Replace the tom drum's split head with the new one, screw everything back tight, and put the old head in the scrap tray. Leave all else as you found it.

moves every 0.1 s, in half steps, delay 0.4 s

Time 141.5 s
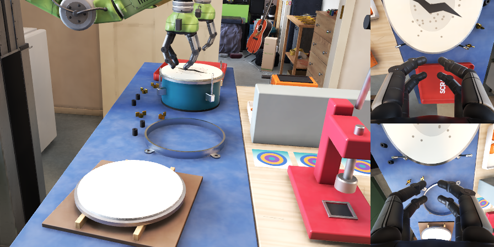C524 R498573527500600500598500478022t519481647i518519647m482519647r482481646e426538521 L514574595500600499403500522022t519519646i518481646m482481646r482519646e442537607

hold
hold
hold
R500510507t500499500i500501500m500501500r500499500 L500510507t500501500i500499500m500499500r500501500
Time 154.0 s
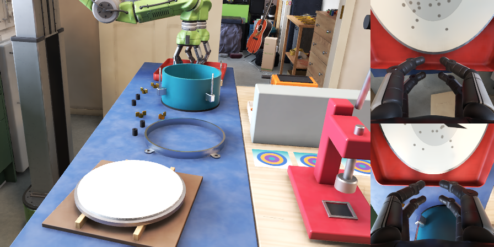C524 R503598613501600500600499492028t518478647i518522647m482522647r482478646e426547609 L515608680500600500401500516028t519522646i518478647m482479646r482521646e439548696

R484468504499396502500 L500458500
R485476502499396502500 L498452499500502500500
R487484502499396502500 L497450501
R489488498499396502500 L497448501
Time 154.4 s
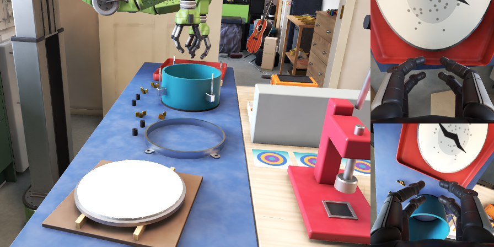C524 R501580613501600500593499538028t518478647i518522647m482522647r482478646e426540609 L514602681500600500401500516027t519522646i518478647m482479646r482521646e439548696

R492490498499396502500 L497448501
R495492497500396500500e497470498 L498448499e510490499
R499494497500398500500 L499452502e516484496
R501494498498398499500 L502452501502502501500
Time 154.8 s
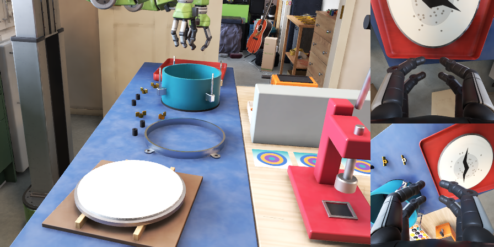C524 R498576614501600500539500592028t518478647i518522647m482522647r482478646e424535609 L514592681500600500401501517027t519522646i518478647m482479646r482521646e440547696

R504494500498396499500 L501460503502504501500
R506496501500398500500 L502466504500504500500
R508496502500406500500 L504474505500504500500
R507496504500418500500 L504480505500506500500
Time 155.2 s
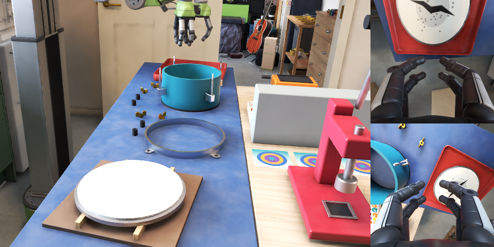C524 R498574613500600500464500593028t518478647i518522647m482522647r482478646e422529609 L515581681500600500401501517027t519522646i518478647m482478646r482521646e442544695

R504498505500440500500 L504488505500506500500
R501498503499464497500 L502494504500504500500
R499500502499484497500 Le502478501
R498498499500496500500
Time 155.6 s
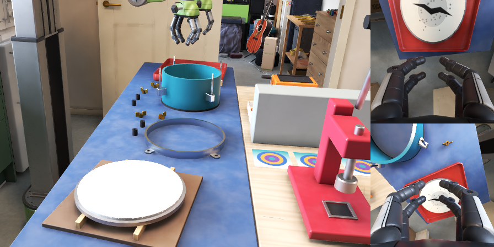C524 R500574613500600500411500545028t518478647i518522647m482522647r482478646e423524609 L516575681501600500402501520027t519522646i518478647m482478646r482521646e445541695

R498498499 Le499480502
L497498501
hold
hold
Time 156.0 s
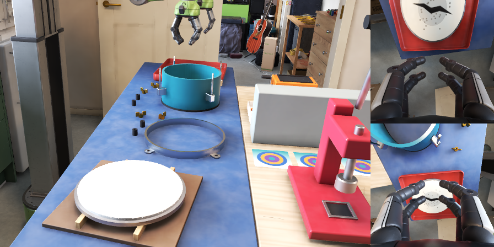C524 R501574614500600500403500522028t518478647i518522647m482522647r482478646e424523609 L517574682500600500403500523027t519522646i518478647m482478646r482521646e446539695

hold
hold
R497500501
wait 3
R497498501 B500499500
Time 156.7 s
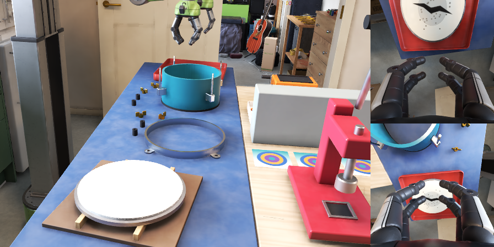C524 R501574614500600500403500523028t518478647i518522647m482522647r482478646e424523609 L517574682500600500403500523027t519522646i518478647m482478646r482521646e446539695

B500496500
B499492500
B499488500
B499483500
B499479500
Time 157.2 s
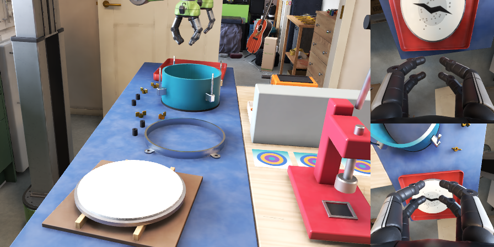C524 R501574614500600500403500523028t518478647i518522647m482522647r482478646e424523609 L517574682500600500403500523027t519522646i518478647m482478646r482521646e446539695

B498475500
B498471500
B498467500
B498463500
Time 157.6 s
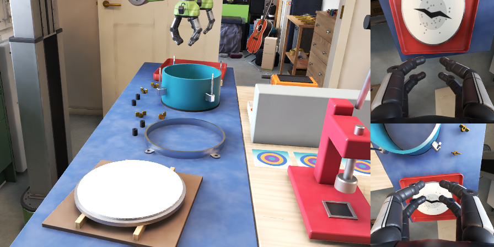C524 R500574610500600500403500523028t518478647i518522647m482522647r482478646e423523604 L516574678500600500403501523027t519522646i518478647m482478646r482521646e445539690

B497460500
B497457500
B497454500
B497450500
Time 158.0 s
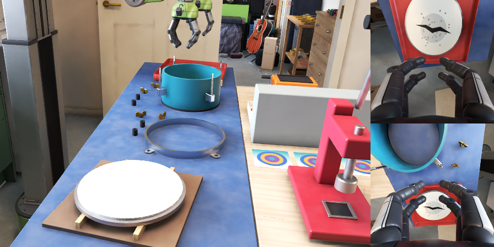C524 R498574597500600500403500523028t518478647i518522647m482522647r482478646e422523592 L514574665500600500403501523027t519522646i518478647m482478646r482521646e443539678

B496447500
B496444500
B496442499
B496440499
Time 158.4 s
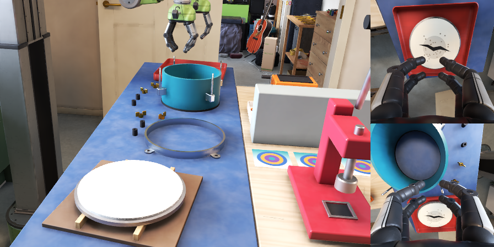C524 R496574579500600500403500523028t518478647i518522647m482522647r482478646e419523574 L512574647500600500403501523027t519522646i518478647m482478646r482521646e441539660

B496438500
B496436500
B496435500
B496434500
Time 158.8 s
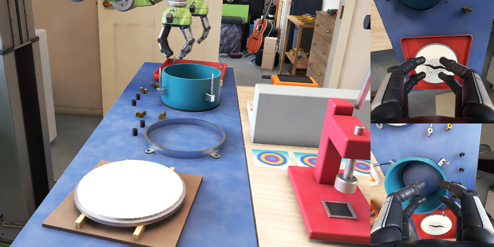C524 R492574555500600500403500523028t518478647i518522647m482522647r482478646e416523550 L509574623500600500403501523027t519522646i518478647m482478646r482521646e437539636

B495433500
B495431500
B495431500
B496431500
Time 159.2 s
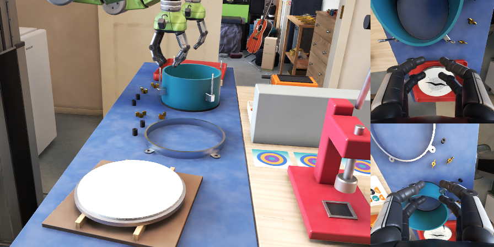C524 R489574527500600500403500523028t518478647i518522647m482522647r482478646e412523522 L505574595500600500403500523027t519522646i518478647m482478646r482521646e434539609

B496432499
B496432500
B495433500
B495434500
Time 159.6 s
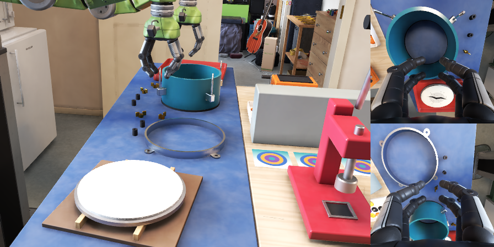C524 R484574498500600500403500523028t518478647i518522647m482522647r482478646e408523493 L501574566500600500403501523027t519522646i518478647m482478646r482521646e429539579

B495435500
B496436500
B496438500
B496440500
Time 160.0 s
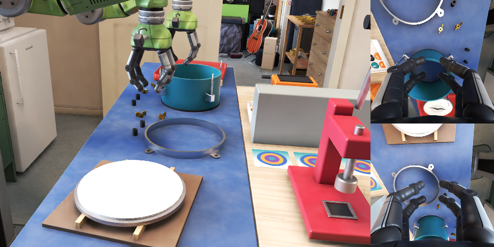C524 R481574468500600500403500523028t518478647i518522647m482522647r482478646e404523464 L497574536500600500403500523027t519522646i518478647m482478646r482521646e426539550

B496442500
B497444499
B497447499
B496451500
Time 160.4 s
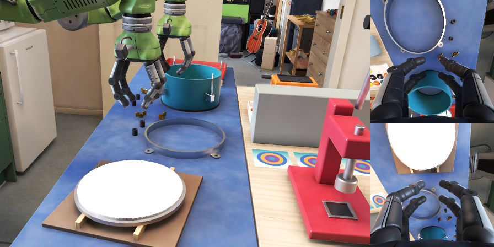C524 R476574441500600500403500523028t518478647i518522647m482522647r482478646e400523436 L492574508501600500403501523027t519522646i518478647m482478646r482521646e422539522

B496453500
B497456500
B498460500
B498464500
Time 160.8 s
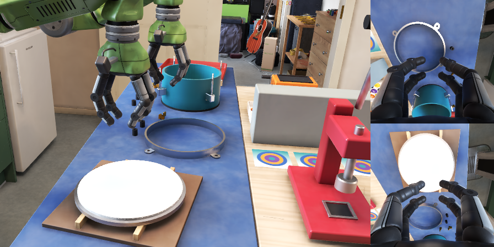C524 R473574416500600500403500523028t518478647i518522647m482522647r482478646e396523412 L489574484500600500403500523027t519522646i518478647m482478646r482521646e418539498

B498467500
B498471500
B498475500
B498479500
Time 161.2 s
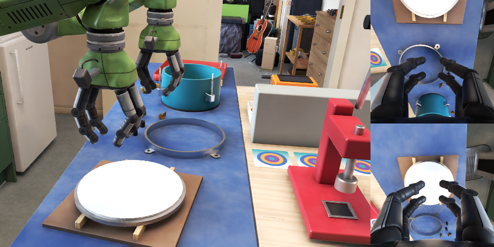C524 R470574397500600500403500523028t518478647i518522647m482522647r482478646e394523393 L486574465501600500403501523027t519522646i518478647m482478646r482521646e415539479

B499483500
B499488500
B500492500
hold
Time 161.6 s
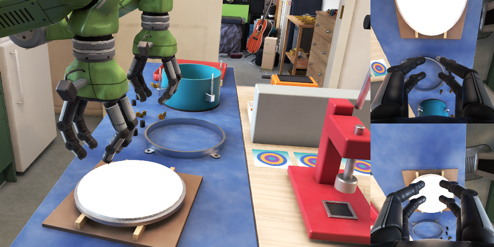C524 R468574384500600500403500523028t518478647i518522647m482522647r482478646e392523380 L485574452500600500403500523027t519522646i518478647m482478646r482521646e414539466

hold
hold
hold
hold
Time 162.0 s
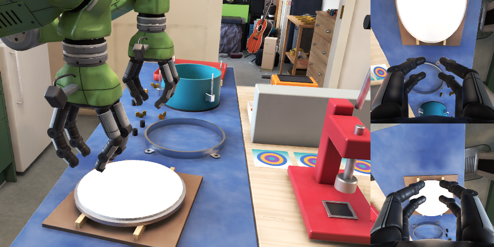C524 R467574378500600500403500523028t518478647i518522647m482522647r482478646e391523374 L484574446501600500403500523027t519522646i518478647m482478646r482521646e413539460

hold
hold
hold
hold
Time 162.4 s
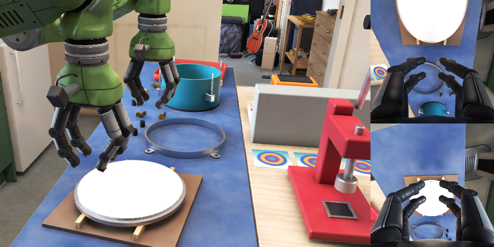C524 R468574379500600500403500523028t518478647i518522647m482522647r482478646e391523374 L484574447500600500403500523027t519522646i518478647m482478646r482521646e413539460

hold
R502510497t500501500i500499500m500499500 L499510497i500502500r500499500
R505526491500498500500t500505498i500493498m500493498r500506498 L501526494t500495499i500509497m500508498r500492498
R506554490t500501500i500498500m500498500r500502500 L502554492500498500500t500499500i500501500m500501500r500499500
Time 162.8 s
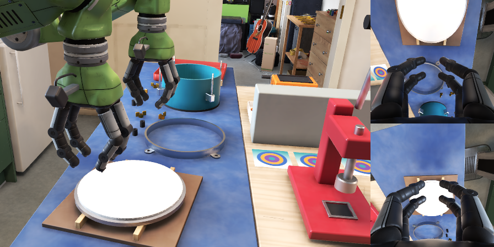C524 R468574379500600500403500523028t518478647i518522647m482522647r482478646e391523374 L484574446500600500403500523027t519522646i518478647m482478646r482521646e413539460

R507578492t500504499i500494499m500494499r500506499 L502578492t500495499i500508498m500508498r500492498
R503590495t500499501i500502501m500502501r500499501 L500590496t500501501i500497501m500498501r500503501
R500586500 L498586499i500497501
R496566502 L496566502
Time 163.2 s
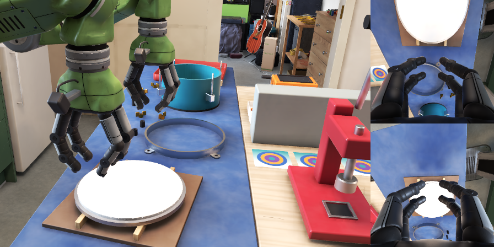C524 R468577378500600500403500523025t518480646i518520646m482520646r482479646e392524374 L484577446500600500403500523024t519521646i518481646m482480646r482520646e413541460

R496540502t500499500 L496538502
R497518501 L497516501
hold
R497500501
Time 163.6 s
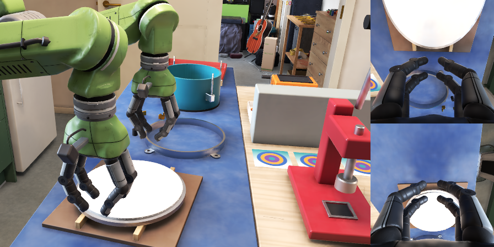C524 R470595377499600500403499522022t518481646i518519646m482518646r482482646e393532374 L485595445499600500403499522021t519519646i518483646m482482646r482518646e410545460

hold
hold
hold
R496506500 L496508502
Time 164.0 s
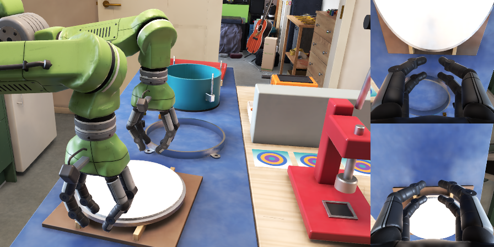C524 R470600377500600500403500522024t518480647i518520647m482519647r482481646e392534374 L485600445500600500402500522023t519520647i518481647m482481646r482520647e409545460

R496516500 L496518502
R497528501 L496528502
R499532502 L499530502500500500500
R497530501 L499528502
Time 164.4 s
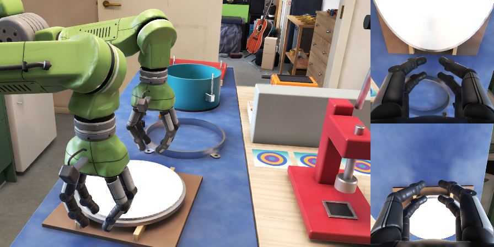C524 R470601377500600500403500522024t518480647i518520647m482519647r482481646e392534374 L485601445500600500403500522023t519520647i518481647m482481646r482520647e409545460

R497520501 L497520501
R498510503 L495510497
R499502506 L495502492
R500498507 L495498492
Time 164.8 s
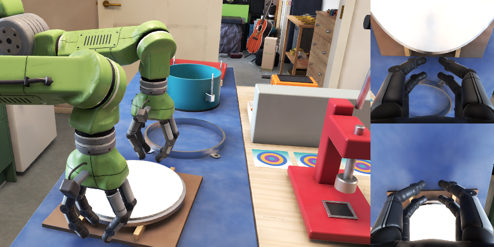C524 R469607377500600500403500522024t518480647i518520647m482519647r482481646e393536374 L485607445500600500402500522023t519520647i518481647m482481646r482520647e409546461

R500498507 L495498492
R500498507 L497498493
R499498506 L497498493
Rr500499500 Li500499500
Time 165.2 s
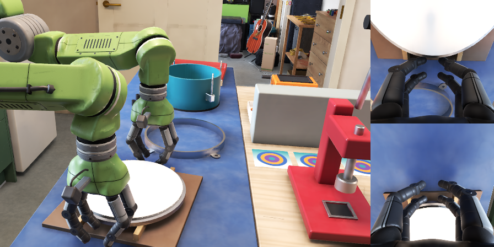C524 R470609378500600500403500522024t518480647i518520647m482519647r482481646e393537374 L485609444500600500402500522023t519520647i518481647m482481646r482520647e409546460

Rm500501500
R500498504
hold
Rr500499501
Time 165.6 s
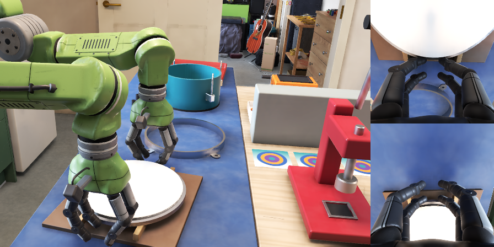C524 R470609379500600500403500522024t518480647i518520647m482520647r482480646e393537374 L485609443500600500402500522024t518520647i518480647m482481646r482520647e409546460

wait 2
R498488503 L496490495t500498500i500502500m500501500r500498500
R498476503 L496480495
R500464504 L496468495
R497456505m500501500 L496456495t500498499i500503499m500502500
R497438505 L496436495
R500420504 L498420496r500499500
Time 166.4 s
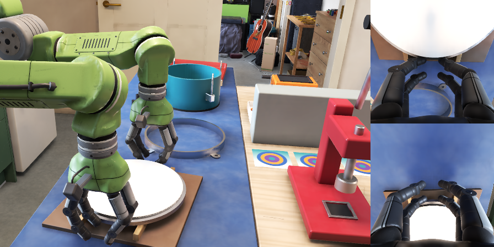C524 R470608379500600500403500522024t518480647i518520647m482520647r482480647e393537374 L485608443500600500402500522023t518519647i518480647m482481646r482519647e409546460

R500410504 L496412495
R498408503e509456501 L496410495e514486497
R498414503r500498500 L498414496
R498422503 L499422495
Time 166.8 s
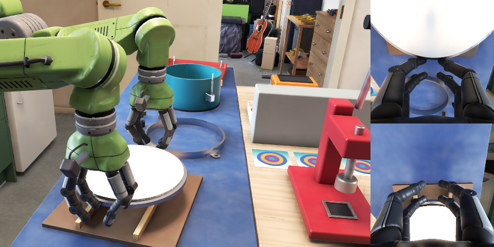C524 R470597379500600500403500522024t518480646i518520647m482520646r482480647e392534374 L485597443501600500402501522022t518518646i518481647m482483646r482518646e409546460

R500442504 L499442495
R500462504 L496462495
R497480505 L496480495
Lt501499500
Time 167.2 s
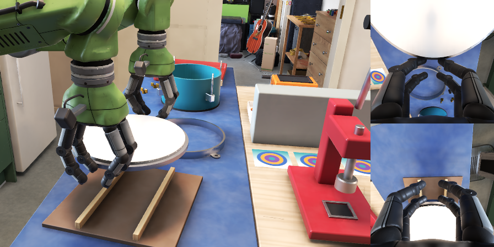C524 R470579379501600500403501522024t518480646i518520647m482520646r482480647e392526374 L485579444501600500402501522022t518518646i518481647m482483646r482517646e412543459

Rm500501501
hold
Rr500499500
hold
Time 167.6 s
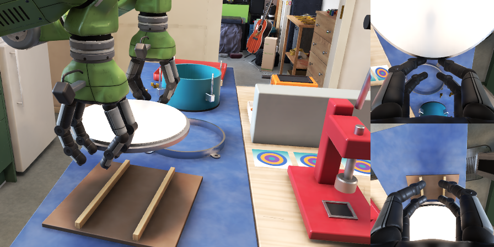C524 R470572379500600500403500522024t518480646i518520647m482520646r482480647e393522374 L485573443500600500402500522022t518518646i518481647m482483646r482517646e414538459

Lm500499500
hold
Rm500501500
B500503500
B501509500
B502515500
Rm500502500 B503521500
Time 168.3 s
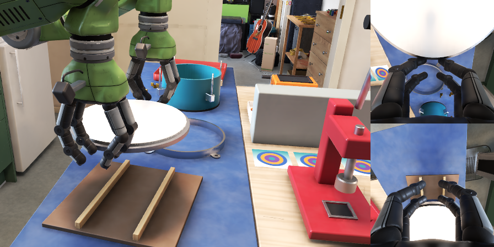C524 R470572379500600499403500522024t518480646i518520647m482520647r482480647e393522374 L485573443500600501402500522022t518519647i518481647m482483646r482517646e414538459

B504527500
B504533500
B505539500
B505544500
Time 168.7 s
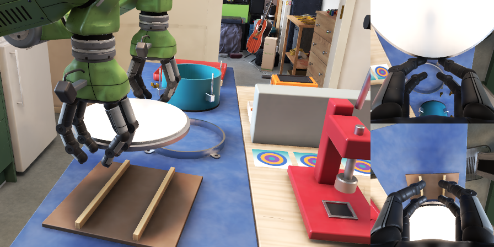C524 R470572381500600500403500523024t518480646i518520647m482520647r482480647e394522378 L485572446500600501402500522022t518519647i518481647m482482646r482517646e415538462

B506548500
B506552500
B507556500
B508559500
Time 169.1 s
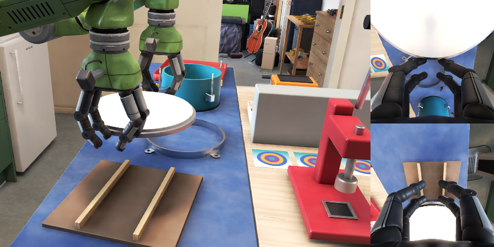C524 R473573395500600500403500522024t518480646i518520647m482520647r482480646e397522391 L488573460500600501402500522022t518519647i518481647m482482646r482517646e418538476

B508561500
B508564500
B508566500
R497496505 B508567500
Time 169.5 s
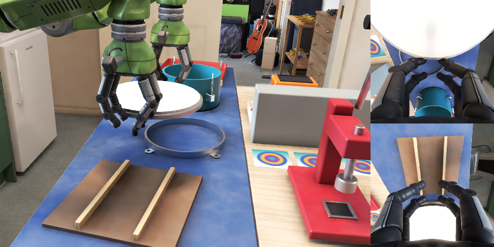C524 R477572417500600500403500523024t518480646i518520647m482520647r482480646e401522413 L492572482500600501402500522022t518519647i518481647m482482646r482517646e422538498

B508567500
B508566500
B509565500
B508564500
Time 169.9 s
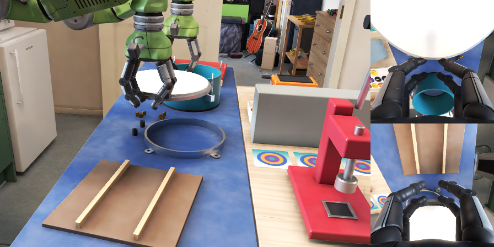C524 R483573445500600500403500523024t518480646i518520647m482520647r482480646e407522441 L498573509500600501402500522022t518519647i518481647m482482646r482517646e428538525

Rm500501500r500499501 B508563500
B508560500
B507557500
B506553501
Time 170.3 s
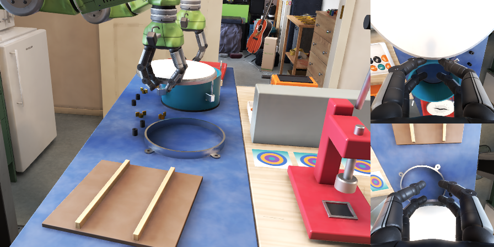C524 R489572474500600499403500523024t518480646i518520647m482520647r482480646e412522469 L504573538500600500402500522022t518519647i518481647m482482646r482517646e433538553

Rr500499500 B506548500
B506544500
B505539500
B504534500
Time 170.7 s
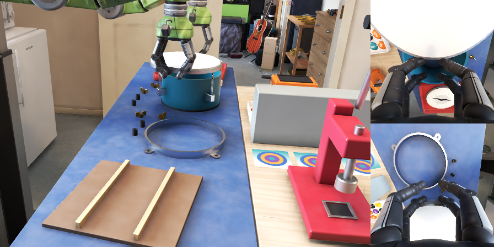C524 R494572500500600499403500523024t518480646i518520647m482520646r482480647e418522495 L509573564500600500402500522022t518519647i518481647m482482646r482517646e439538579

B504529500
B503523500
B502516500
B501510500
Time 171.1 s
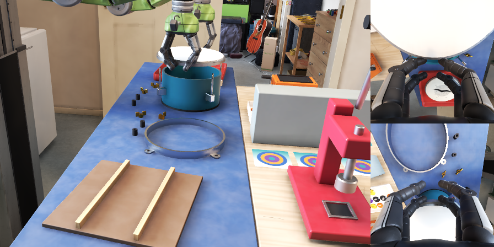C524 R498572519500600499403500522024t518480646i518520647m482520646r482480647e422522514 L513573584500600500402500522022t518519647i518481647m482482646r482517646e442538598

hold
hold
hold
Rr500498500
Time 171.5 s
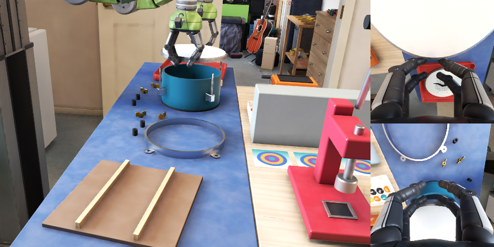C524 R500572529500600499403500522024t518480646i518520647m482520646r482480647e424522524 L515573594500600500402500522022t518519647i518481647m482482646r482517646e444538609

hold
hold
R497502512 L493502503
R494508513 L491508504
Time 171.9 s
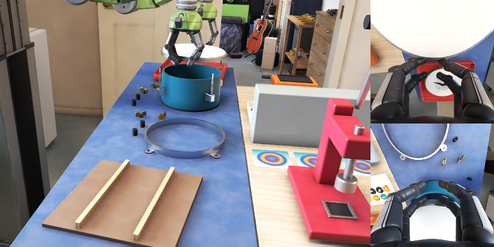C524 R500572529500600500403500522024t518480646i518520647m482520646r482480647e424522525 L515573594500600501402500522022t518519647i518481647m482482646r482517646e445538610

R493522512r500499500 L489522503e491510506
R494530510 L492530502e490510505
R495528509 L494528499
R496518507 L495518497
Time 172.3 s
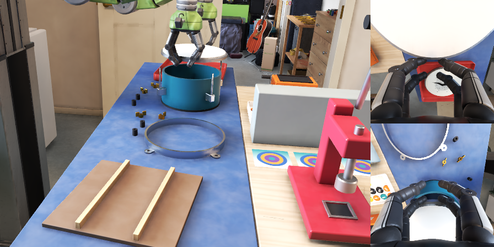C524 R500573530500600499403500522024t518480646i518520647m482520646r482480647e424522525 L515573595500600501402500522022t518519647i518481647m482482646r482517646e444538610

R499508506m500501501
L496500495
hold
hold
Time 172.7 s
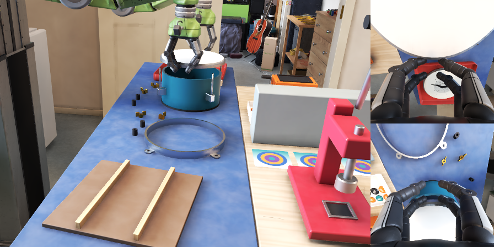C524 R499578531500600499403500522024t518480646i518520647m482520646r482480646e423525526 L514579596500600501402500522022t518519647i518481647m482482646r482517646e442540611

hold
R496504502m500501500 L496504495
R496512502 L495510492
R496520502 L495518492
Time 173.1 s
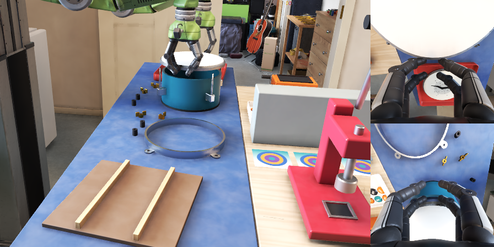C524 R500580531500600500403500522024t518480646i518520647m482520647r482480646e423526526 L514580596500600501402500522022t518519647i518481647m482482646r482517646e442541611

R496524502 L497522493
R498522503 L496522495
R498516503 L496516495
R497510505r500499501 L496510495
R497506505 L496506495
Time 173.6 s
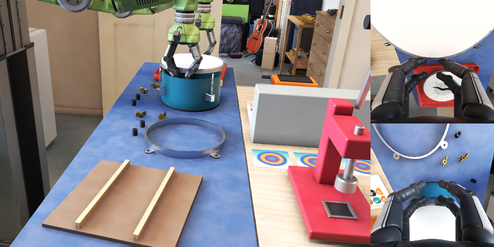C524 R499582531500600500403500522024t518480646i518520647m482520647r482480646e422527526 L514582596500600501402500522022t518519647i518481647m482482646r482517646e441542611

R497502505m500502500 L493504496
R497500505
L496500495
R498500503r500499500 L497500493
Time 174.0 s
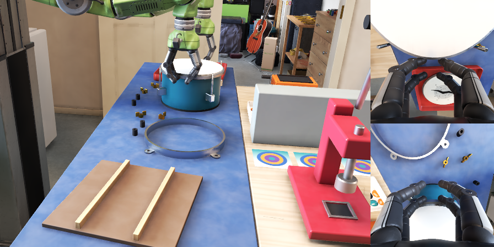C524 R499587531500600500403500522024t518480646i518520647m482520647r482480647e422529526 L514586596500600501402500522022t518519647i518481647m482482646r482517646e441543611

R501500503m500501500 L499500495
R501498505
R499498506 L497498498
R498500508r500499500
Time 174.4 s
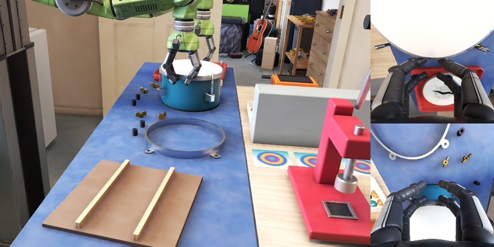C524 R499587531500600500403500522024t518480646i518520647m482520647r482480647e422529526 L514587596500600501402500522022t518519647i518481647m482482646r482517646e440544611

R497500505 L495500497
hold
R498502503 L494504494
R498508503 L497508493
